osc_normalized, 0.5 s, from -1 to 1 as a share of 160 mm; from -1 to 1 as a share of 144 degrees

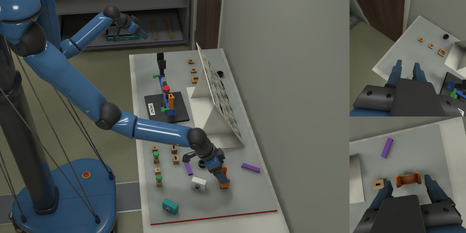R 695 -387 99, 48 1 -88, 0 -100 -1, 81. L 456 395 225, 62 30 -73, 44 -90 0, 31. Base. Camera 387 -1350 1348, 9 71 -70, 99 -12 0

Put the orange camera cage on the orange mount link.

[0.065, 0.001, -0.124, 0.000, 0.000, 0.000, -0.73, 0.000, 0.000, 0.000, 0.000, 0.000, 0.000, 0.35, 0.000, 0.000, 0.000]
